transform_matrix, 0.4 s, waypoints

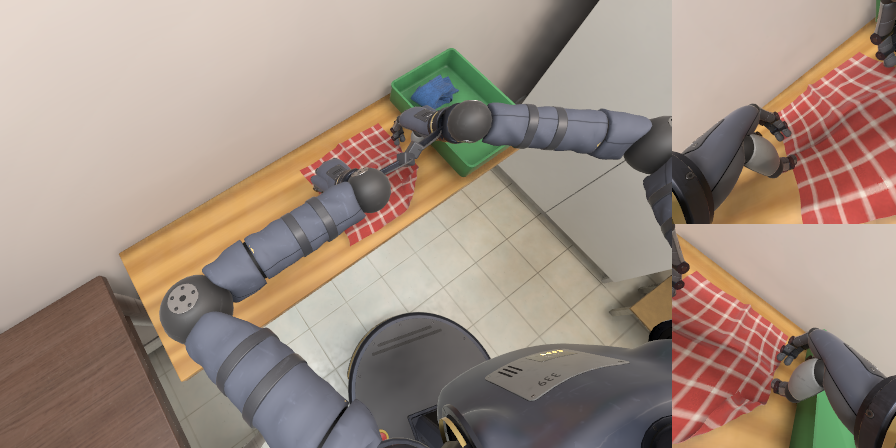R 605 -56 58, 0 0 -100, 97 26 0, 29, tips 15 25 124, 24 69 125, 7 69 125, -10 40 66, -21 39 60. L 545 133 57, 0 0 -100, -96 -29 0, 30, tips 15 -24 125, 24 -69 125, 7 -69 125, -10 -40 65, -21 -39 59. Base. Camera 228 238 751, 33 -10 -94, -31 -95 -1
right matrix: -0.257 0.966 -0.002 0.605 0.966 0.257 -0.001 -0.056 0.000 -0.002 -1.000 0.058; gripper: 0.029; thumb: 0.015 0.025 0.124; index: 0.024 0.069 0.125; middle: 0.007 0.069 0.125; ring: -0.010 0.040 0.066; little: -0.021 0.039 0.060
left matrix: 0.288 -0.958 -0.001 0.545 -0.958 -0.288 0.002 0.133 -0.002 0.000 -1.000 0.057; gripper: 0.030; thumb: 0.015 -0.024 0.125; index: 0.024 -0.069 0.125; middle: 0.007 -0.069 0.125; ring: -0.010 -0.040 0.065; little: -0.021 -0.039 0.059
base: 0.000 0.000 0.000

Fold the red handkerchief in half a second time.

right matrix: -0.258 0.966 -0.003 0.606 0.966 0.258 0.000 -0.048 0.000 -0.003 -1.000 0.058; middle: 0.006 0.069 0.125; little: -0.021 0.039 0.059
left matrix: 0.290 -0.957 -0.002 0.543 -0.957 -0.290 0.003 0.139 -0.003 0.001 -1.000 0.058; gripper: 0.029; middle: 0.006 -0.069 0.125; ring: -0.010 -0.040 0.066
